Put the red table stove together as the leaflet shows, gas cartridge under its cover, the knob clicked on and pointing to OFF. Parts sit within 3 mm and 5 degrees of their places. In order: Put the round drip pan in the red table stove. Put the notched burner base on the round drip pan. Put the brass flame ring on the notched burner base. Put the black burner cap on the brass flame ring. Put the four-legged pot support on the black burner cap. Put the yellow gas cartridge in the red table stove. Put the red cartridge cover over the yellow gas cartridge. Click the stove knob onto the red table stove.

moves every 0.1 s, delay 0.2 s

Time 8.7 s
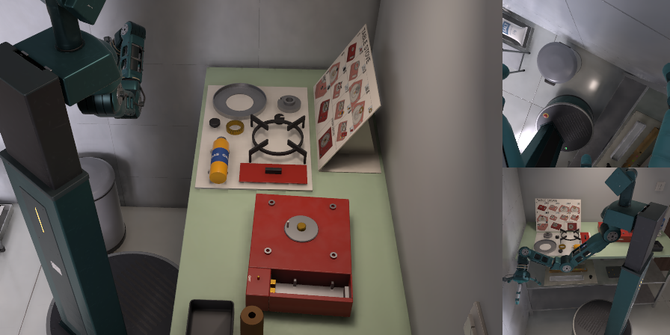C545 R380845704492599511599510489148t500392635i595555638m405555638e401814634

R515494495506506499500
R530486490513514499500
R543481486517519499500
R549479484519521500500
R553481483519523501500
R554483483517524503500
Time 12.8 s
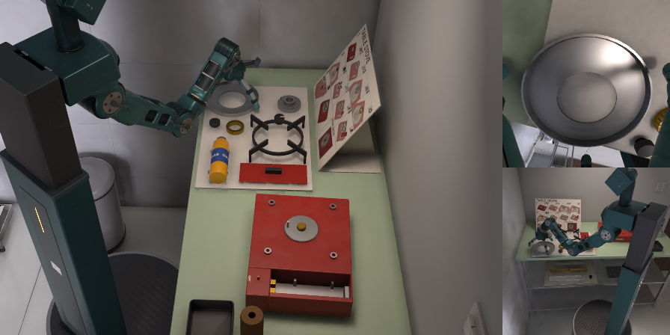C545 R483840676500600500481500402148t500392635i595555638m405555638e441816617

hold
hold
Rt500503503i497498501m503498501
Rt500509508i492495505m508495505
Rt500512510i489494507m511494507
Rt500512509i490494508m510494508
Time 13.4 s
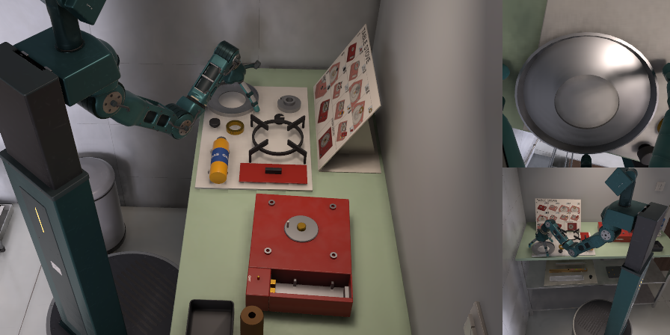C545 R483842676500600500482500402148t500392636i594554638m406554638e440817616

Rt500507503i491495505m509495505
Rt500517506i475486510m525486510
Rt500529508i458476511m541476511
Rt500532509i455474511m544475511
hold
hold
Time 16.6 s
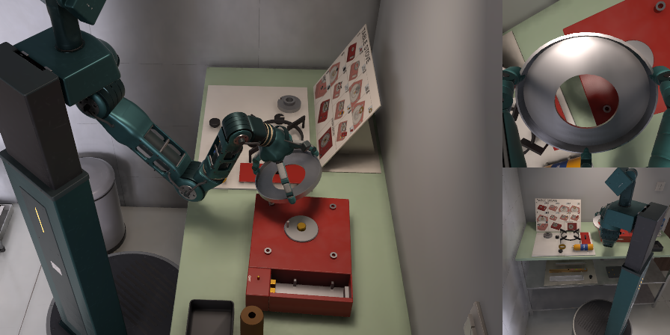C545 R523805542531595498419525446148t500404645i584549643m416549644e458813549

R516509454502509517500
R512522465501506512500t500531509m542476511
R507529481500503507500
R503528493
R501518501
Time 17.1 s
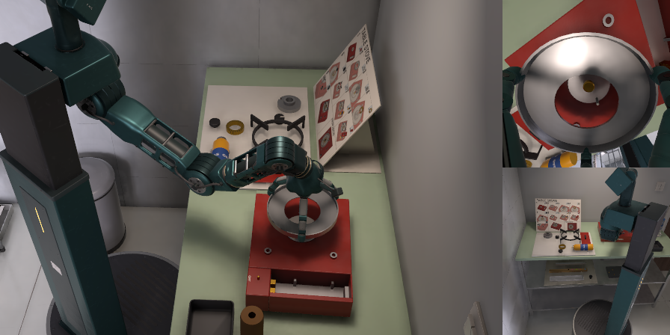C545 R530811517500600501409501459148t500404645i584549643m416549644e467793535

R500507502
hold
Rt500530509i458476511
hold
R499505501
R498511502499501500500
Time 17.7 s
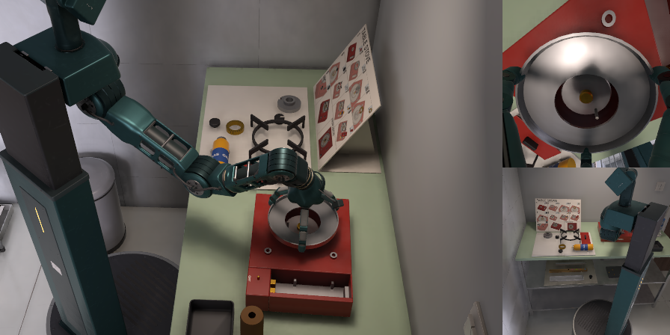C545 R530817517500600500408500460148t500404645i584549643m416549644e466796536

R498515502
R500515502
R500514501
R499512500
R499507500
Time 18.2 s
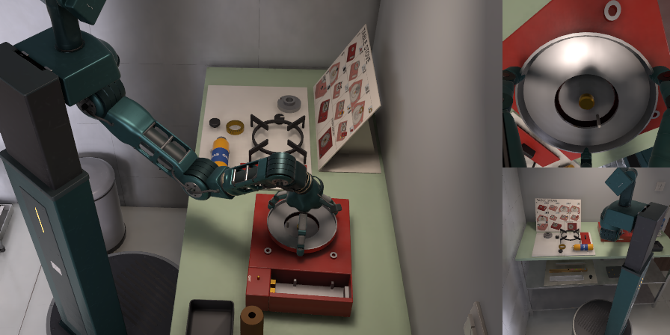C545 R530823517500600500408500461148t500404645i584549643m416549644e464800537

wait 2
R500501500t500526508i464479511m535480511
Rt500511504i485492507m514492507
Rt500499500i501500500m499500500
R500499500t500499499i501501499m499500499
R500493500t500499499i501501499m499500499
R500486500t500499499i501501499m499501499
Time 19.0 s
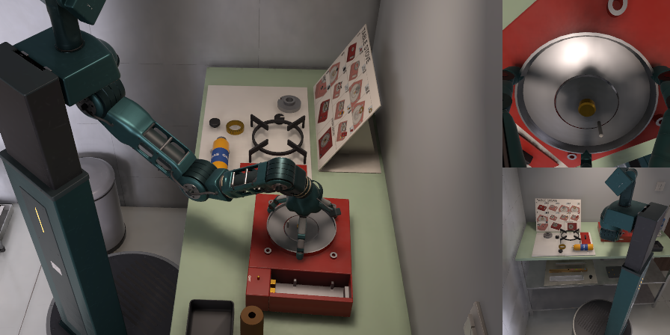C545 R530826517500600500408500461148t500403644i586549643m414549643e463801538

R500482500t500495496i504502498m496502498
R500482500t500490492i507504496m493504496
R500489500t500492494
R500496500
hold
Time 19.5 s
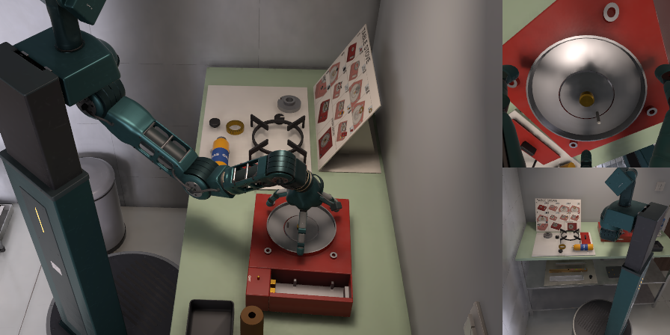C545 R530819517500600500408500461148t500397639i590552640m410552640e465798537

hold
R499497518500498493500t500504504i497498502m503498502
R498494537499496485500t500510508i492495505m508495505
R497492552497495479500t500513510i489494508m511494508
R497491560497494477500t500512509i490494508m510494508
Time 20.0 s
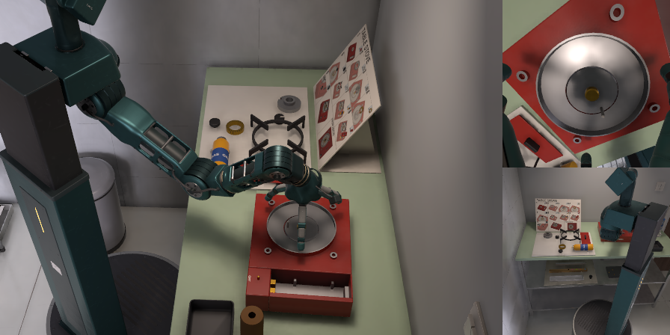C545 R530818522507600499409506459148t500394638i592553639m408553639e464800538

R497492563497494478500t500510507i490494508m510494508
R498493562498494480500t500509505i489493507m511494507
R499493562499493483500t500509504i488493505m511493505
R499494561500493486500t500508503i489494503m511494503
R499496562501493491500t500506501i492495501m509495501
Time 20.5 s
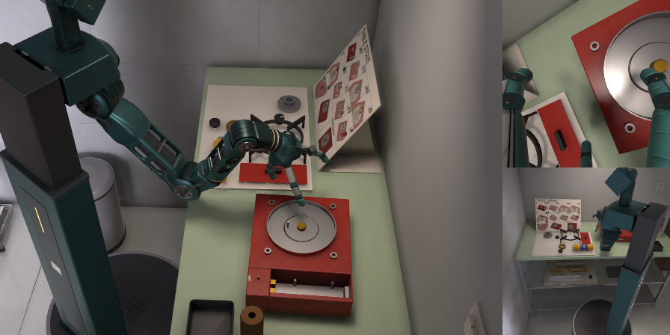C545 R530813554545589497423537449148t500412650i576544651m424544651e453820555

R499497561503493495500t500505500i490494500m510494500
R500498561504493498500t500506500i490494500m510494500
R500500561504492500500t500508500i490494500m510494500
R500501562504492500500t500510500i490494500m510494500
R500501561504492500500t500509500i495497500m504498500
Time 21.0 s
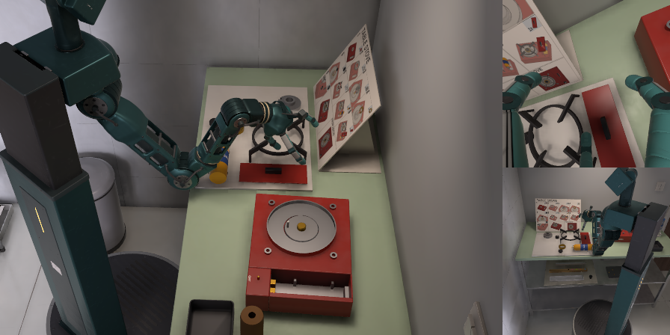C545 R530811587555583506435548441126t500423652i559534652m441534652e449825571

R500502561503492501500t500509500i496497500m504498500
R500504561502493502500t500508500
R500507562500493506500t500502500
R500509561497493510500t500506501i487492500m514492500
R501511561494494514500t500501500i499500500m501499500
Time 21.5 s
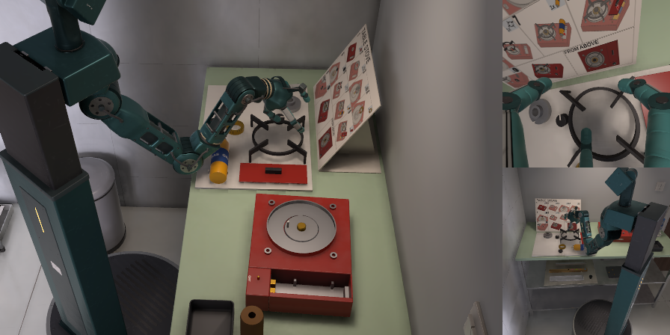C545 R531813620551584517442549435104t500438653i551530652m448530652e449823585

R502513560492494517500t500502500i499499500m501499500
R502513555491494518500t500502500i506503500m494503500
R501512549491495518500t500502500
R501512542492496516500
R501513535494496513500
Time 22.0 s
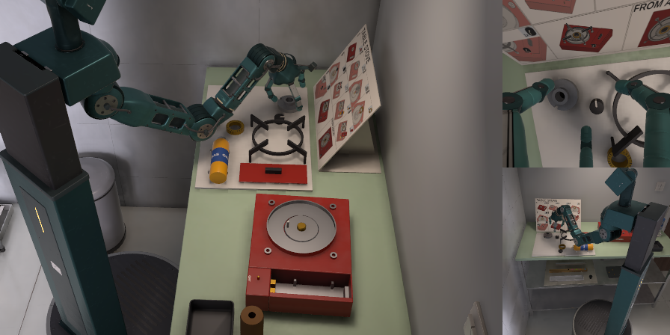C545 R531819651523597509439522424098t500441653i549528653m451528653e459808604

R502516530496497512500
R501518521497498509500
R501521511
R501518504500500501500
hold
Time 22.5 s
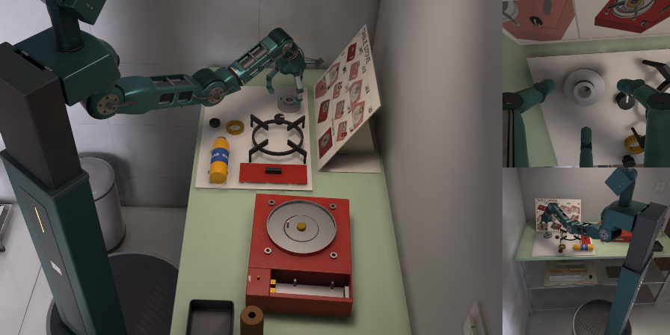C545 R530828667500600500441500419099t500442653i550529653m450529653e466785616

hold
hold
hold
R501510499
R501519499
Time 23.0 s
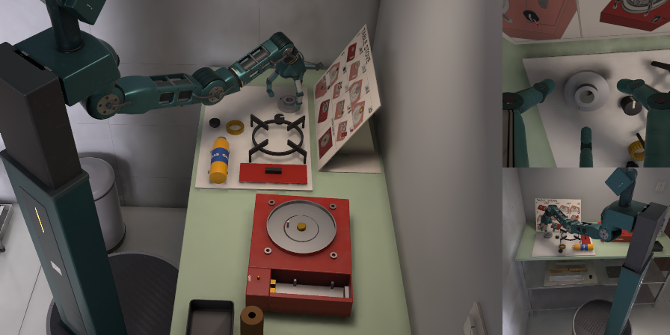C545 R531831667500600500441500419099t500442653i550529653m450529653e466784617

R501521500
R501515500
R500508500
hold
R500500500500499500500
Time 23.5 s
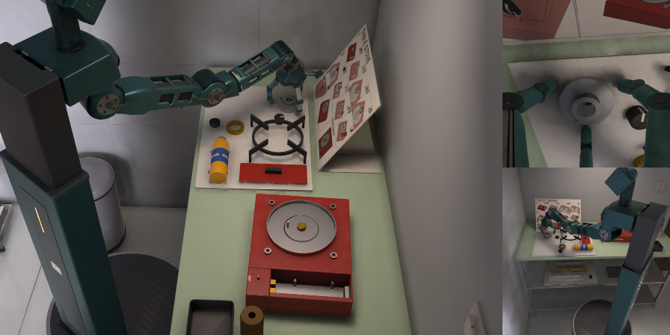C545 R531839667500600500441500419099t500442653i550529653m450529653e466786616

hold
hold
Rt500503500i498499500m502499500
Rt500508500i493496500m507496500
Rt500512500i490494500m510494500
Rt500510500i490494500m510494500
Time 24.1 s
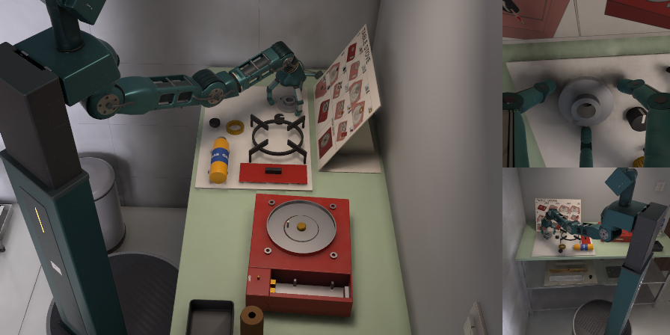C545 R531839667500600500442500419097t500443653i550529653m451529653e466786616

Rt500500499i498499500m501499500
Rt500505499i493496499m507496499
Rt500512498i485491497m515492497
Rt500518497i478487494m522487494
hold
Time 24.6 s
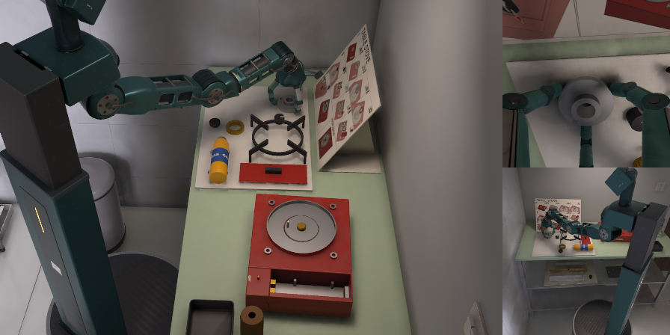C545 R531839667500600500442500419076t500453652i540523652m460523652e466786616

Ri479488494
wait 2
R497486498502499497500
R493473494504497495500
R487473489505494492500
R483479486506492489500
R481484485507492488500
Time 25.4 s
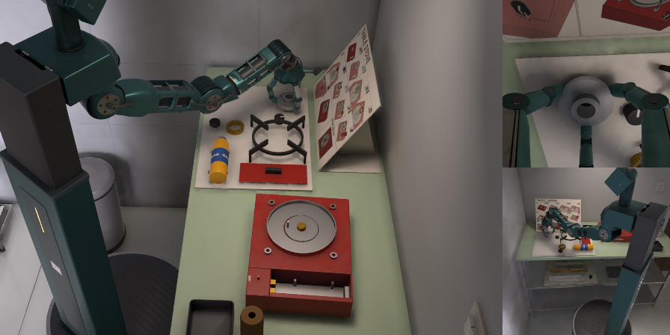C545 R530834666504600503443505418073t500455652i539523652m461522652e464792614

R480483483508491486500
R476483479509488482500
R474484478508488481500
R475485480507490483500
R480488484506492486500
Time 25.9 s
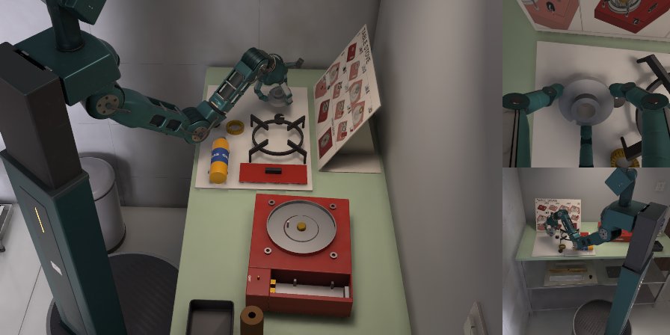C545 R520824658528594519462529412073t500455652i539523652m461522652e452815604

R486491488504493488500
R492494493502496492500
R496497497
hold
hold
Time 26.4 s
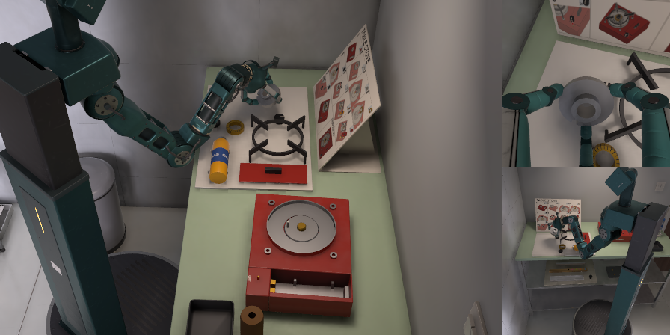C545 R511818651547582532484544412073t500455652i539523652m461522652e441826595

hold
R500497500
R500494500e501494500
R500488500e500488500
R500483500e499483499
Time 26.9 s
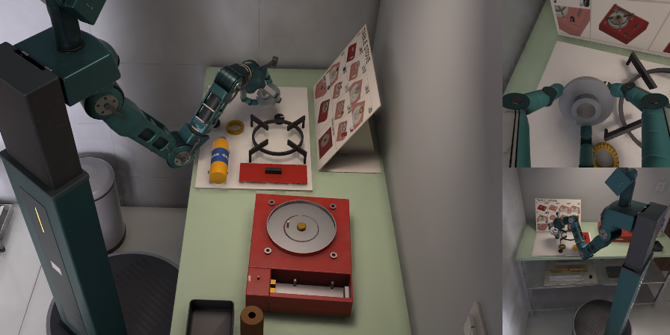C545 R511818651547582532484544412073t500455652i539523652m461522652e441826595

R500479500e500479500
R499475500e502477500
R499472500e503476501
R500473500e503476501
R500477499e501478500
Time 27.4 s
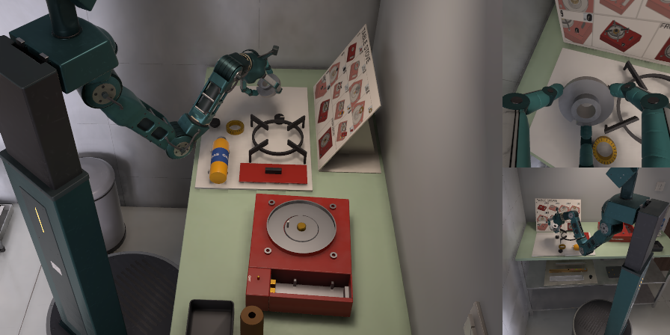C545 R511807651547582533484544412073t500455652i539523652m461522652e442817595

R500480499e500480499
R500480500t500516496m521490494e500480500
R500480500m521490494e500480500
R499478500m521490494e500479500
R499479500m521490495e499479499
